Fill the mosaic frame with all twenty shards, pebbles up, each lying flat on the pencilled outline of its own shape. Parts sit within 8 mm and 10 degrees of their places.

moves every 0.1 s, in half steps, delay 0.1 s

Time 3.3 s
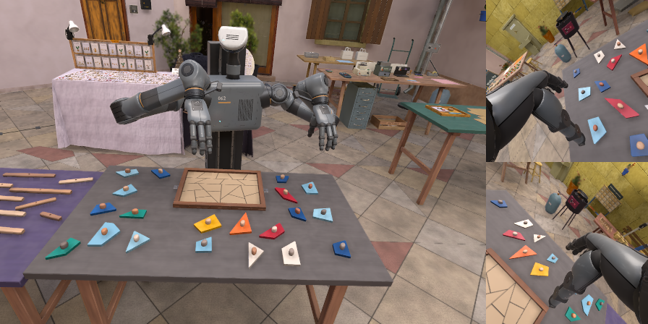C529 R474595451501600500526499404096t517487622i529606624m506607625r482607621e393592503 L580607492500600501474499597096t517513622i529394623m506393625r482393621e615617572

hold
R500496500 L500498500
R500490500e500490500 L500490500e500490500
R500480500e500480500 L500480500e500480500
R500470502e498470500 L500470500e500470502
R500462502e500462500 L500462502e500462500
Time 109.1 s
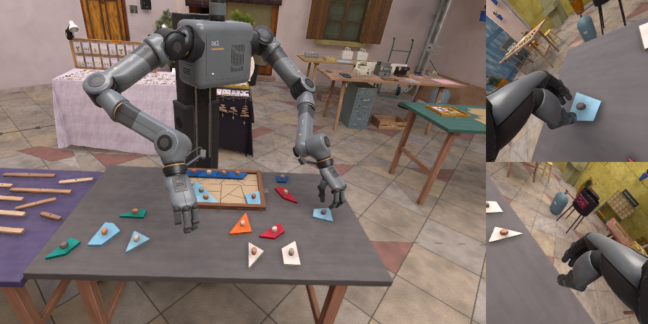C529 R471630395500600500540500408026t517525624i525568625m506568624r487540567e390564471 L589654455500600500440500580027t517475624i525431625m506432624r487460566e572575559

L493534493t500495500
L498534500t500495500i500505500m500505500
L500526502t500495500i500505500m500505500
L500514502t500495500i500505500m500505500e497498494
L500506500t500495500i499505500m500505500
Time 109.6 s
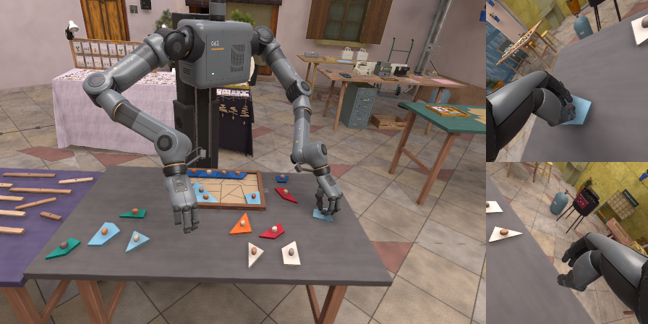C529 R471630395500600500540500408026t517525624i525568625m506568624r487540567e390564471 L587662453500600500440500580012t517467624i525439625m506439625r487460566e568577556

L500504500t500499500i500501500m500501500
Lt501494498i500503499m500502499
Lt502488495i500506497m500505497r500500497
Lt502484494i499508497m500507496
Lr500500497
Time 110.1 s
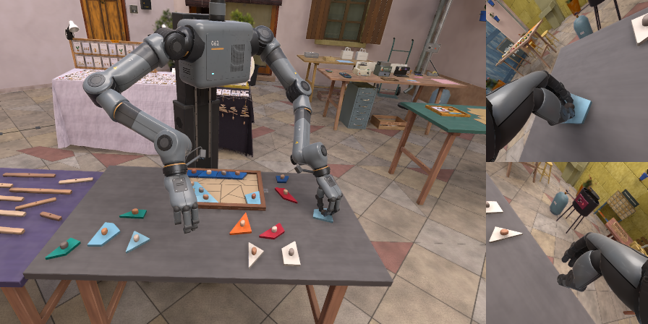C529 R471630395500600500540500408026t517525624i525568625m506568624r487540567e390564471 L587662453500600500440500580008t517465623i525441624m506441624r487460563e568577555

Lr500500497
Lr500500497
Lr500500497
L500498500
L500474500r500499497
L496446503500504500500
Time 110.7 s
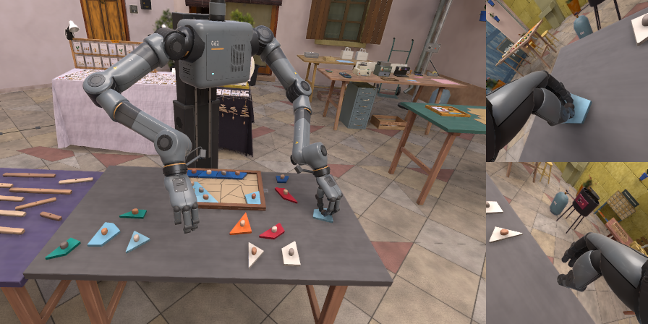C529 R471630395500600500540500408026t517525624i525568625m506568624r487540567e390564471 L587661453500600500440500580007t517465623i525441624m506442624r487460559e569577556

L483422508500520498500
L466420517500538498500r500499499
L451446523500556500500
L439480529502570502500e544454528
L434498531502576502500e538448515
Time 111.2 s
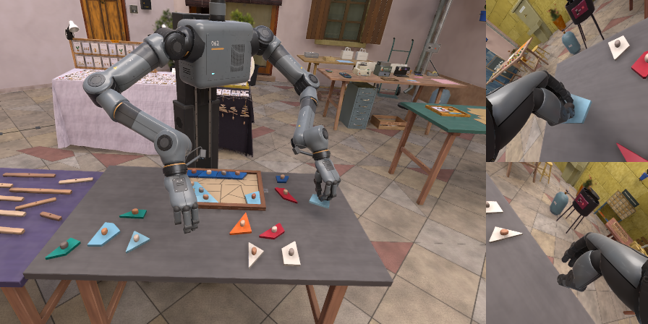C529 R471630395500600500540500408026t517525624i525568625m506568624r487540567e390564471 L579645457501600500469500595007t517465623i525441624m506442624r487458557e581568566

L433500529500574500500e533442502
L431500530500574500500e528434484
L432500532502576502500e523422464
L437500529502572502500e513416450
L445498528500564500500
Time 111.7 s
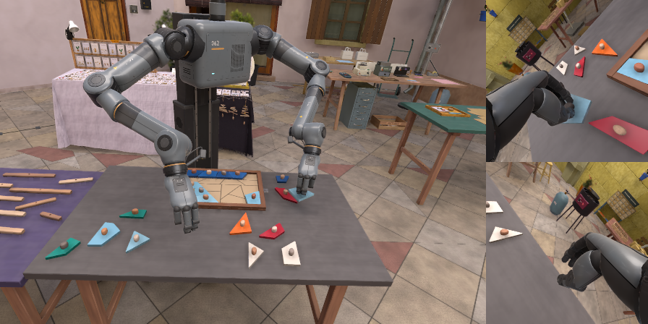C529 R471630395500600500540500408026t517525624i525568625m506568624r487540567e390564471 L561646465501600500536500593007t517465623i525441624m506442624r487458557e588550561

L447498525500562500500
L439500529502568500500
L433498529502574502500
L434498531500574502500
L433498529500574502500
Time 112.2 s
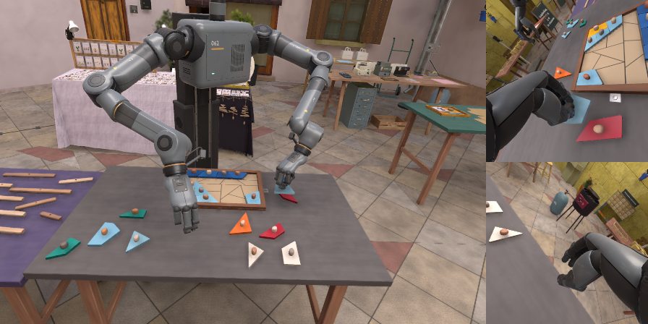C529 R471630395500600500540500408026t517525624i525568625m506568624r487540567e390564471 L546646472501600500584499555007t517465623i525441624m506442624r487458557e585550555

L431500530502574500500e473520465
L431500530502576500500e470512456
L433500529500574500500e467510454
L435500529500572500500e463512455
L435500529502574500500e457510451
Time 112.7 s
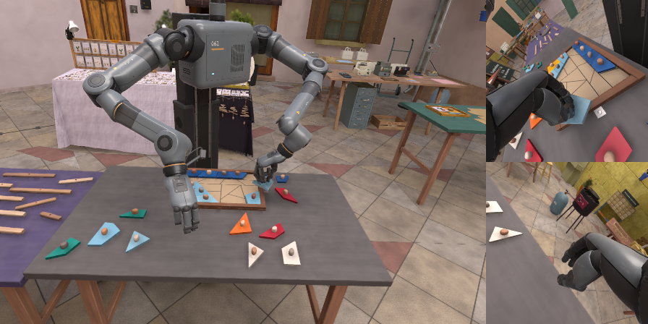C529 R471630395500600500540500408026t517525624i525568625m506568624r487540567e390564471 L528646480500600499599500489007t517465623i525441624m506442624r487458557e578554545

L441508526502566500500e453512452
L452524521502554500500
L470534514500534500500
L485534508500516500500
L496524503
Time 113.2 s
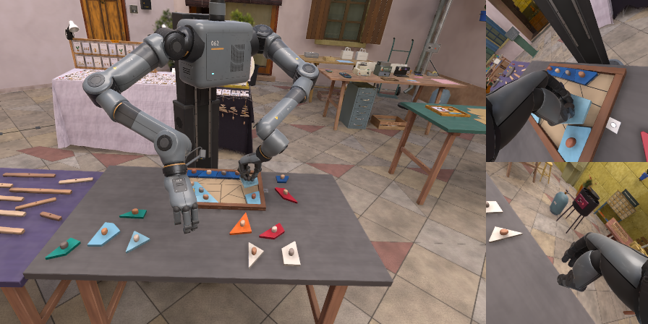C529 R471630395500600500540500408026t517525624i525568625m506568624r487540567e390564471 L515652486500600500583500444007t517465623i525441624m506442624r487458557e567559537

hold
hold
hold
L509506505493500509500
L517512508486500516500
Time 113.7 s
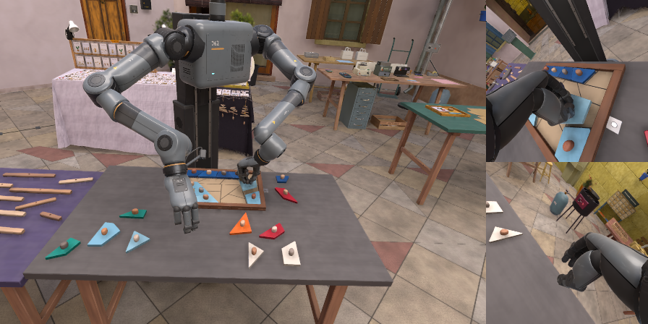C529 R471630394500600500540500408026t517525624i525568625m506568624r487540567e390564471 L516654486498600498583501444007t517465623i525441624m506442624r487458557e567560538

L515518508490500514500
L506520503
L502520498
L503514494
L504510497
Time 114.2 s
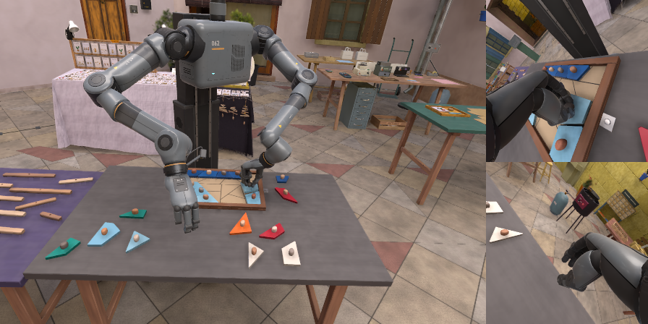C529 R471630395500600500540500408026t517525624i525568625m506568624r487540567e390564471 L518658486492599494583503444007t517465623i525441624m506442624r487458557e568564541

L504506501
L504504501
hold
hold
Lt501490497i500506498m500505498r500499500
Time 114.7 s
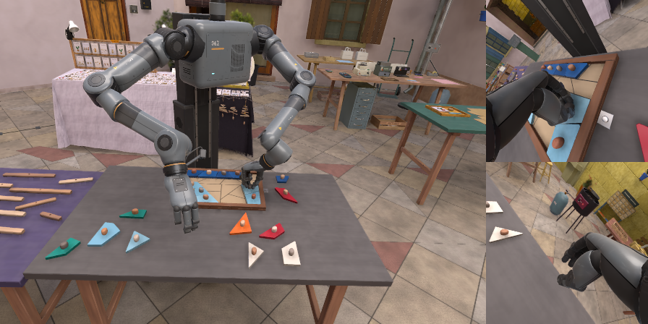C529 R471630395500600500540500408026t517525624i525568625m506568624r487540567e390564471 L518659486492600494583503444007t517465623i525441624m506441624r487458557e567564541

L502500500t500497499i500502499m500502499r500499500
Lt500501500i500499500m500499500r500501500
R500500500 Lt500501500i500499500m500499500r500501500
Lt500502500i500498500m500498500
L500494500t500502500i500498500m500498500
L500472502503500495500t500506500i501494500m500494500r500500501e511476492
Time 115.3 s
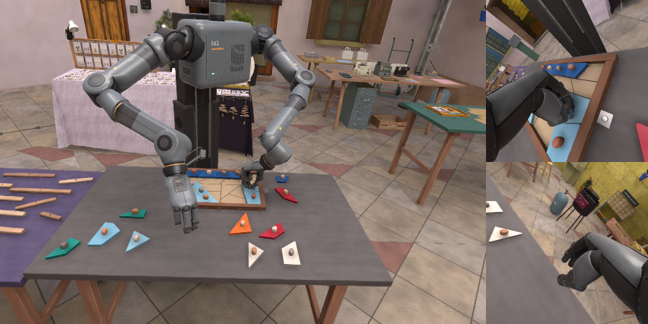C529 R471630395500600500540500408026t517525624i525568625m506568624r487540567e390564471 L519659486492599494583503444012t516467623i525438625m506439624r487458557e568564541

L505446505507502491500t500506500i501493500m500493500r500501505e521458489
L527438522509506489500t500505500m500495500r500501505e535452503
L558448542507508489500t501503500i500498500r500501506e548454524
L581474558505510493500r500501505e552462543
L592498566504512499500t500501501e548478552
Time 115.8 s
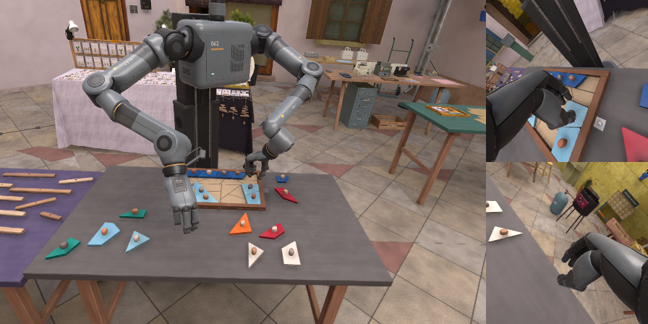C529 R471630394500600500540500408026t517525624i525568625m506568624r487540567e390564471 L527647492500600499580499440026t517474623i525432625m506432624r487460563e578552545

L594508566502512502500r500500502e544482559
L594508564500510500500e540482557
L583512557500510500500
L567520549502508500500
L543528532502506500500
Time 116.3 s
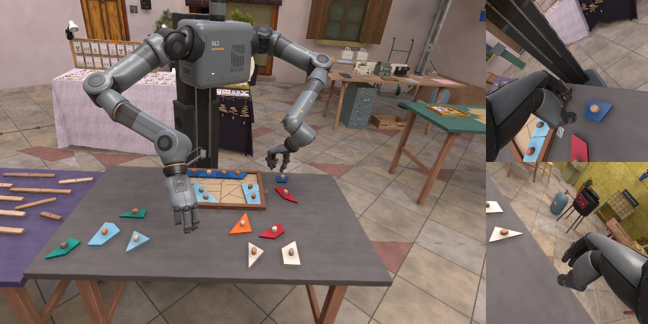C529 R471630395500600500540500408026t517525624i525568625m506568624r487540567e390564471 L551649509500600499574500433026t517475624i525432624m506432624r487460566e587549559

L522532513
L506522503
hold
L500500500
hold
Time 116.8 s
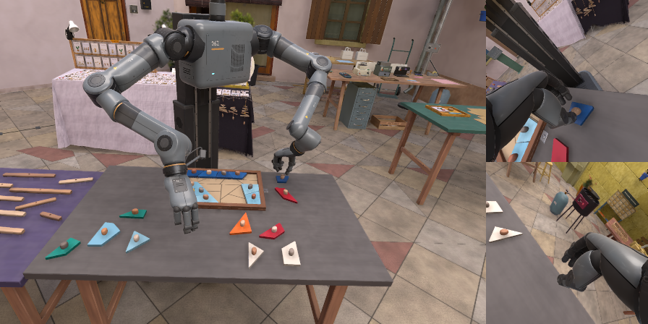C529 R471630395500600500540500408026t517525624i525568625m506568624r487540567e390564471 L555654512500600500573500431026t517474624i525432624m506432624r487460566e587552559

L500504500t500496500i500502500m500503500
L502520498500502500500t500494500i500504500m500505500
L502534498500504500500t500494500i500504500
L500534500t500494500i500505500m500505500
L500524500t500495500i500505500m500505500
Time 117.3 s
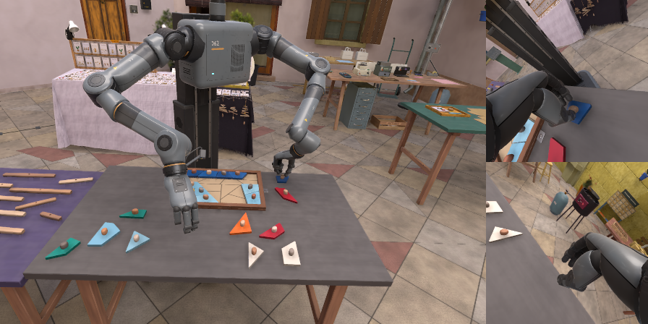C529 R471630395500600500540500408026t517525624i525568625m506568624r487540567e390564471 L555659512500600500571500430016t517469624i525436625m506437624r487460566e584555558

L500514500t500494500i500505500m500505500
Lt500499500i500503500m500500499
L500504500t501494498i500502499m500502499
Lt501488496i500505498m500505498r500500497
Lt502483494i499507497m500507497
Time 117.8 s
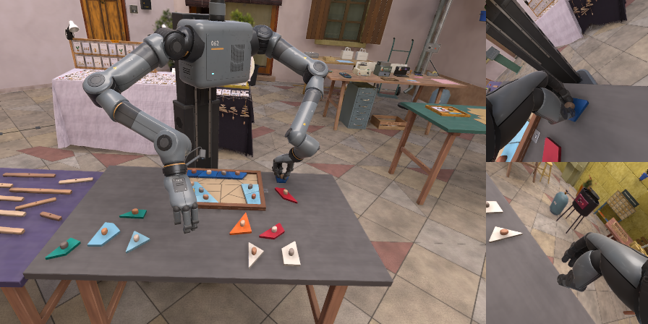C529 R471630395500600500540500408026t517525624i525568625m506568624r487540567e390564471 L555661512500600500571500430009t517465624i525439625m506440624r487460566e584557557

Li499508497m500507497r500500497
Lm500507497r500500497
Li499509498r500500497
Lr500500497
hold
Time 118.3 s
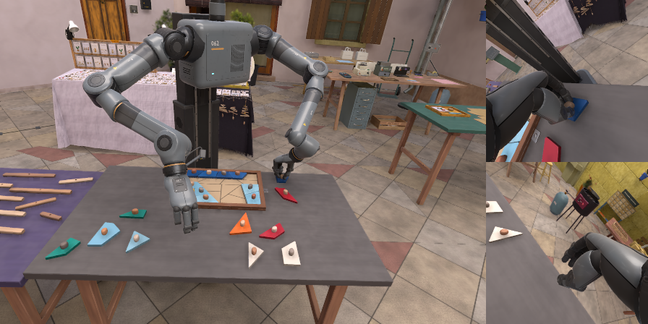C529 R471630395500600500540500408026t517525624i525568625m506568624r487540567e390564471 L555661512500600500571500430008t517464623i525439625m506440624r487460560e584557557

L500498502r500499497e501492496
L500474502
L498446500500498500500
L492426499500480500500r500499499
L482424498500458500500
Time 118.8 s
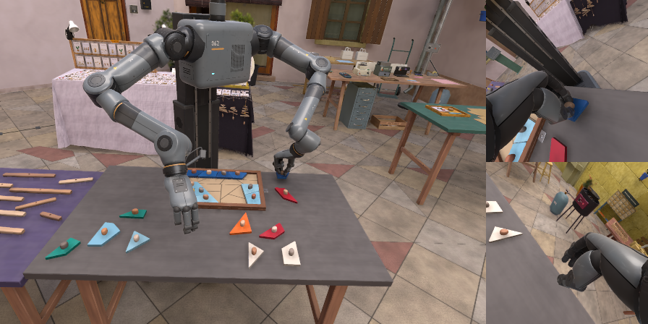C529 R471631394500600500540500408026t517525624i525568625m506568624r487540567e390564471 L555652512500600500575500434008t517464623i525439625m506440624r487458557e588550560

L477450497500440500500e526466545
L473482498500430502500e518484546
L471498498500426502500e515492548
L472500500500424500500e513492551
L472500500500424500500e513486549
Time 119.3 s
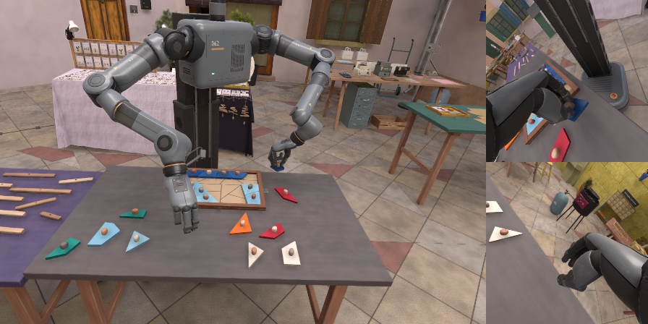C529 R471630395500600500540500408026t517525624i525568625m506568624r487540567e390564471 L548645511501600501600499491008t517464623i525439625m506440624r487458557e593545573

L472502500498426500500e510484543
L473502498498428500500
L475502497498432500500
L476502499498438502500
L472500500498444502500e493544564
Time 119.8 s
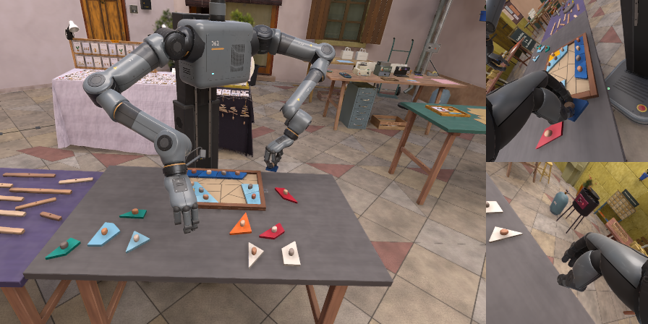C529 R471630394500600500540500408026t517525624i525568625m506568624r487540567e390564471 L540646510500600501582499557008t516464623i525439625m506440624r487458557e595541583

L474500500498446502500e480578588
L476500501498438500500
L474500500498430498500
L471502498500424498500
L473502498498422498500
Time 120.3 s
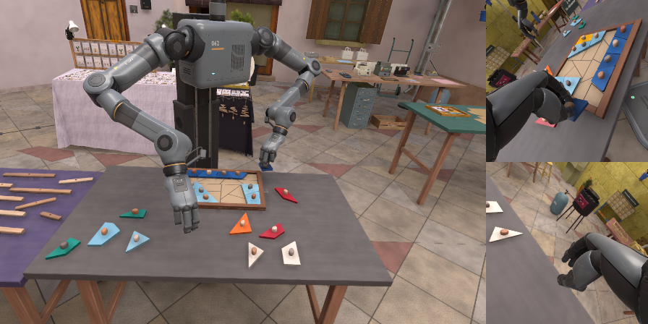C529 R471630395500600500540500408026t517525624i525568625m506568624r487540567e390564471 L534645510499600501542499591008t516464623i525439625m506440624r487458557e583566606

L473502498498422498500
L473502498500424498500
L473502498500422498500e394584523
L471500498499422496500e392576509
L471502498499424496500
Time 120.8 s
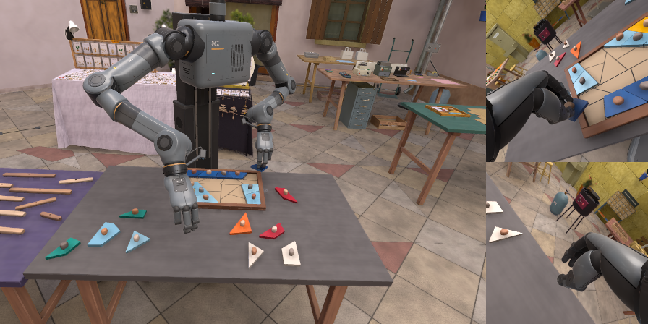C529 R471630395500600500540500408026t517525624i525568625m506568624r487540567e390564471 L525645509499600500465500594008t516464623i525439625m506440624r487458557e557589615

L471504498500428498500
L476516499500436498500
L480530501500450498500
L488536502502470498500e459516483
L496534501
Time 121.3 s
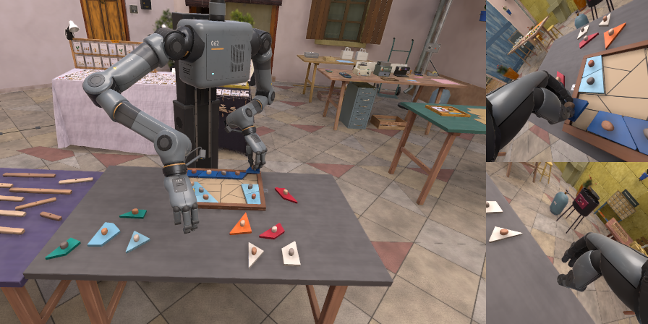C529 R471630395500600500540500408026t517525624i525568625m506568624r487540567e390564471 L521650509500600500429500570008t516464623i525439625m506440624r487458557e535599611

L500520500500498500500
L500506500
hold
hold
L491506505t502486495i499509496m500506498r500499499
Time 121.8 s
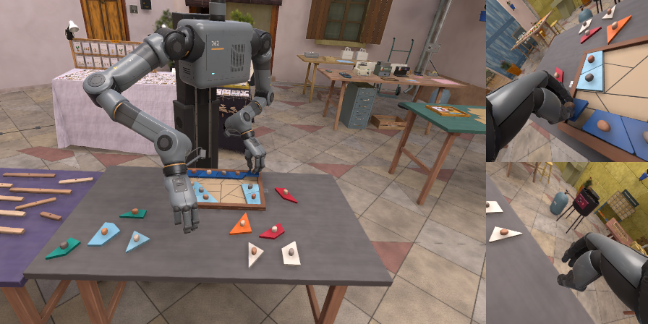C529 R471630395500600500540500408026t517525624i525568625m506568624r487540567e390564471 L521653509500600500428500570008t516464623i525439625m506440624r487458557e535599611

L485510508500498500500
L487512508
L494512503
L500512500
L502510500
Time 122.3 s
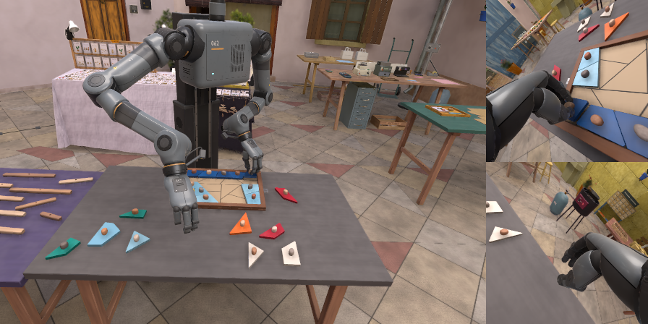C529 R471630395500600500540500408026t517525624i525568625m506568624r487540567e390564471 L518657510500600500428500569008t516464623i525439624m506440624r486457556e534600611

L503512504
L501512508
L501510510
L503506508
hold
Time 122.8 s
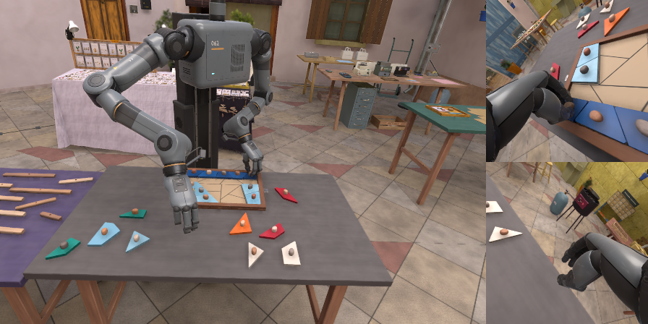C529 R471630395500600500540500408026t517525624i525568625m506568624r487540567e390564471 L519659512500600500428500569008t516464623i525439624m506440624r486457556e534599613

hold
hold
R473506508500514500500 L500500502t501493498i500505499m500503499
R444512516500532500500 L500502502t500501500i500501500m500501500
R418520523498550500500 Li500499500m500499500
R405522527498562500500 Lt500501500i500498500m500498500
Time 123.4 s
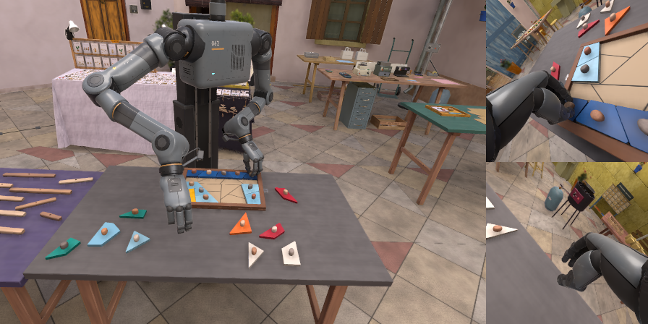C529 R461633397500600500520500402026t517525624i525568625m506568624r487540567e386566478 L519659512500600500428500569010t516466624i525438625m506439625r486457556e534599613

R395524529500570500500 Lt500502500i500498500m500498500
R397524528500570500500 L500496500t500503500i500498500m500497500
R395526529498572502500e488522548 L502468500t500511500i501493500m500492500r500502504
R395526529498572502500e492520544 L510438503t500509500i501493500m500494500r500503506
R395524529500570502500e498520541 L544428510t500506500i500496500r500502508
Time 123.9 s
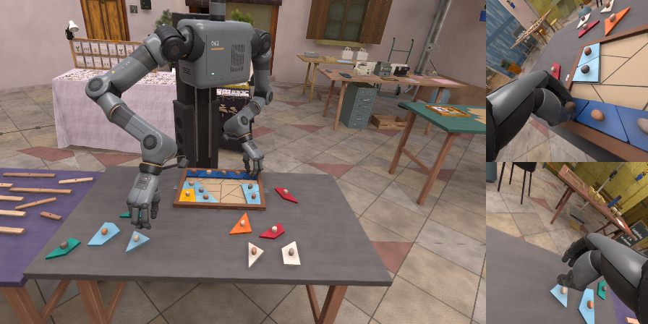C529 R436639404500600500463500407026t517525624i525568625m506568624r487540567e382572492 L519655512500600500428500569023t517472624i525432625m506433625r487458558e534599614

R395524531500570502500e501522538 L579438519500498500500t500501500i500501500
R399524530500570502500e507524533 L606458524500496500500r500500504
R399526530500570502500e510524529 L621474528500494500500
R410528524500562502500e513522520 L623482528500494500500
R424534521500552502500e514522512 L623484528500494500500r500500501
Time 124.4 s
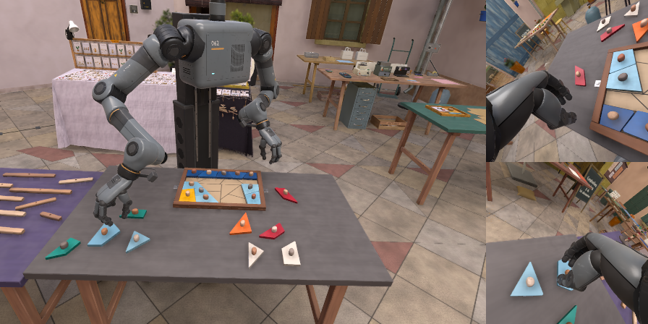C529 R408646411500600500415500448026t517525624i525568625m506568624r487540567e383578501 L544642518500600500426500567027t517475623i525432625m506431625r487460566e547590624

R453536512500532502500 L621484526500494498500
R481534507500514500500 L621484526500494498500e546452526
R494522503 L623484528500492500500e546450524
L623484528500492500500e541450521
L623484528502494498500
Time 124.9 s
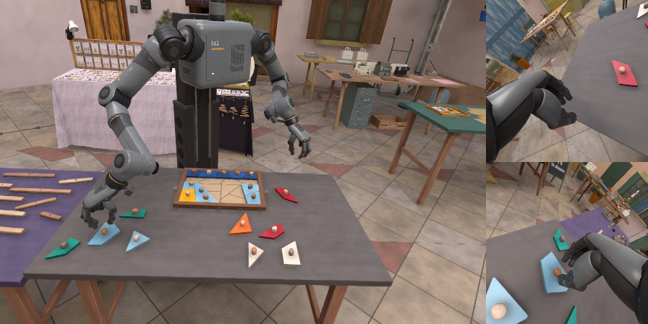C529 R400653414500600500406500467026t517525624i525568625m506568624r487540567e385581502 L577638525499600500422500562027t517475623i525432625m506431625r487460567e559577631

L623482528502494498500
L623484528500494500500
L623484528500494500500e535456503
L623484528500494498500e534458499
L621484528500492498500
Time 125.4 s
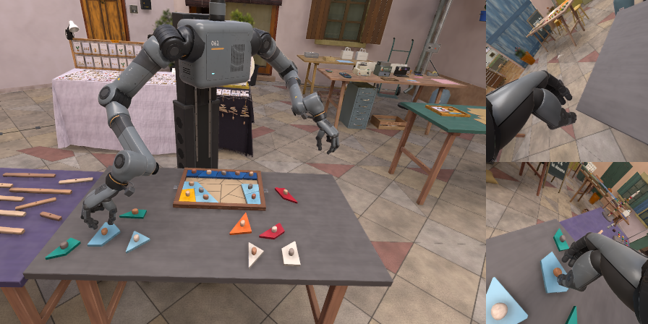C529 R400653414500600500406500466026t517525624i525568625m506568624r487540567e385580502 L610634533500600500418499558027t517475623i525432625m506431625r487460567e569565633

L608484525
L596486523500494500500
L573490516
L550492511
L525496507500498498500
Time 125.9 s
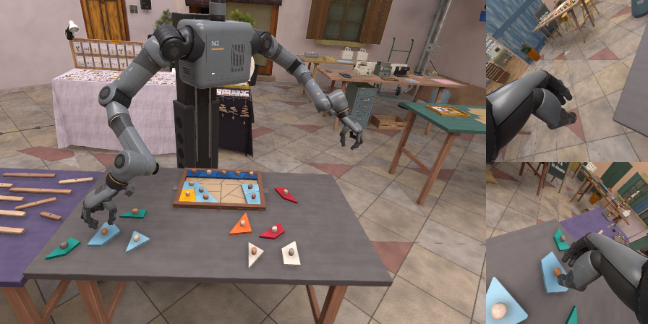C529 R400653414500600500406500466026t517525624i525568625m506568624r487540567e385580502 L635631539499600500416499554027t517475623i525432625m506431625r487460567e574560630

hold
L500500500
hold
R500504500t500503500i500497500m500498500
R500522498500502500500t500505500i499494500m500496500
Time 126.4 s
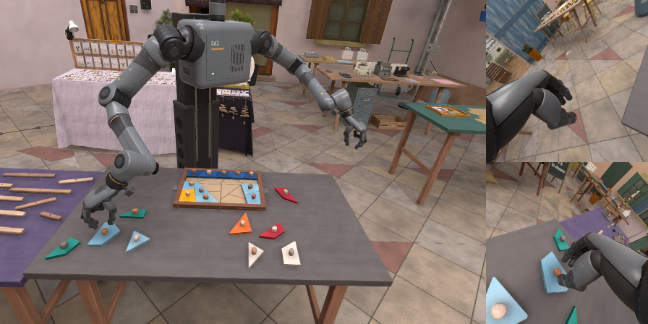C529 R400653414500600500406500466026t517525624i525568625m506568624r487540567e385581502 L637630539500600500415500553027t517475623i525432625m506431625r487460567e574560630

R497540496t500505500m500496500
R498538498t500505500i499494500m500496500
R500526498500500498500t500504500i499494500m500496500
R500514500t500502500i499494500m500496500
R500506502t500499500i500499499m500495500
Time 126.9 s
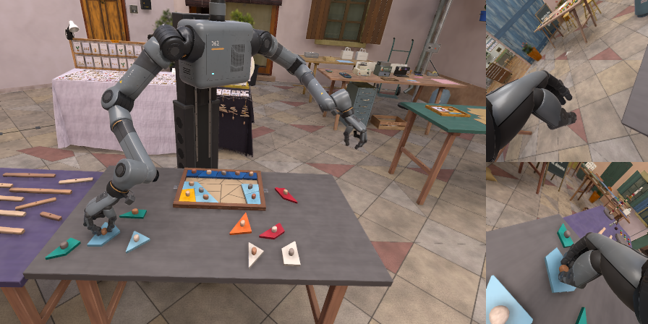C529 R399661413501600500406501467013t517531624i525560625m506562624r487540567e388583501 L637631539500600500415500553027t517475623i525432625m506431625r487460567e574560630

R500506502i500500499m500495500
R500506502502500500500m500495500
Rt500502500i500498500m500500499
Rt501508498i500496499m500499499r500500499
Rt501514497i499493498m500496498r500500497
Rt501516495i499491497m500493497
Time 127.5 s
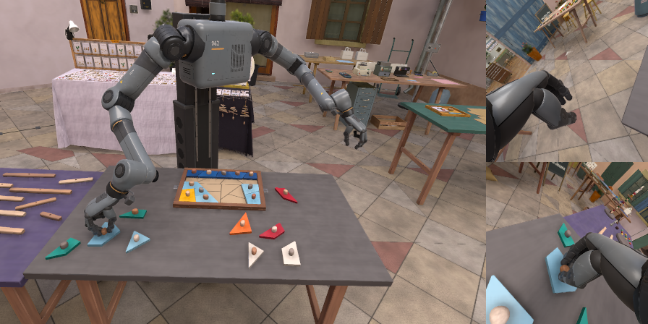C529 R399661413501600500406501467010t517532623i525559625m506558624r487540566e388583501 L637631539500600500415500553027t517475623i525432625m506431625r487460567e574560630

Rr500500497
Rt501515495i499490497m500493497r500500497
R500502500r500500497
R500480500r500500497
R504454501
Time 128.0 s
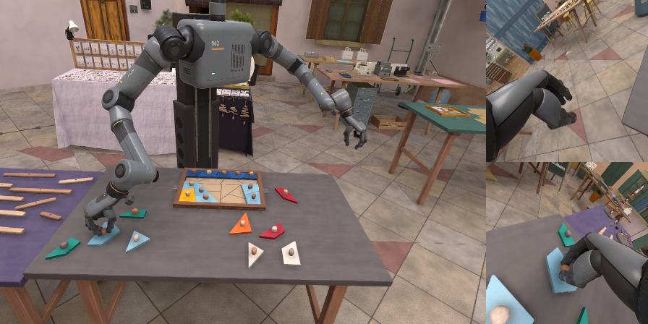C529 R399660413501600500405501467008t516533623i525558625m506557624r487540560e388583501 L637631539500600500415500553027t517475623i525432625m506431625r487460567e574560630

R524430511500488502500t502515495i499491497r500501497e473476512
R550426525500476502500e468472517
R576450540500464500500e472478520
R596480549500454500500t503515495r500501499e483486521
R604496550500450500500e488490514
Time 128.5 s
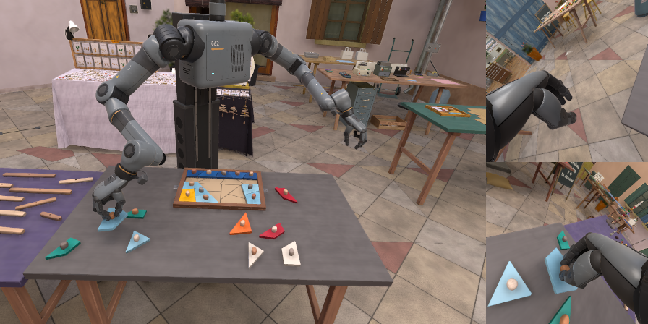C529 R412646420500600500414500449008t516533623i525558625m506557624r487541558e381577506 L637631539500600500415500553027t517475623i525432625m506431625r487460567e574560630

R606500552502450500500e493490505
R604502552502450500500r500501499e496494499
R604500552500450498500e499496494
R606500554500448498500e503500490
R606500552502450498500e508504483
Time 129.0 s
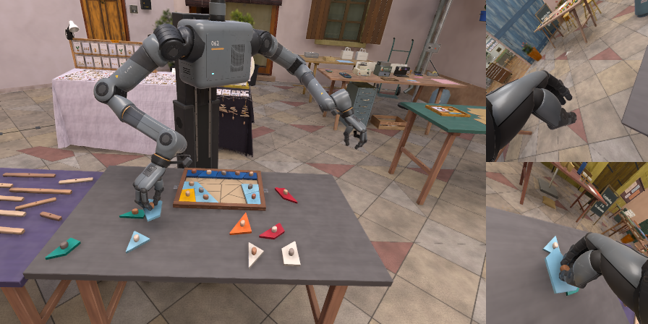C529 R440646434499600500446499416008t516533623i525558625m506557624r486543556e380576505 L637631539500600500415500553027t517475623i525432625m506431625r487460567e574560630

R606500552502450498500e511508478
R604500552502450498500e517512475
R604500552502450498500e523516475
R606500552502450500500e528518472
R606500552502448498500e534522471
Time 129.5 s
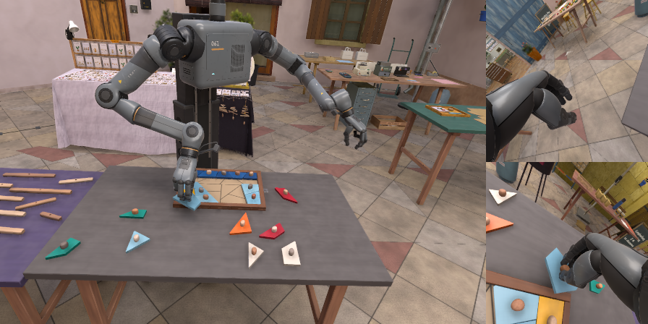C529 R468646449499600500490500400008t516533623i525558625m506557624r486543556e386580498 L637630539500600500415500553027t517475623i525432625m506431625r487460567e574560630

R604500552500450498500e536522471
R602500551500450498500
R598502549502452500500
R582512541502460500500
R563520530502472498500
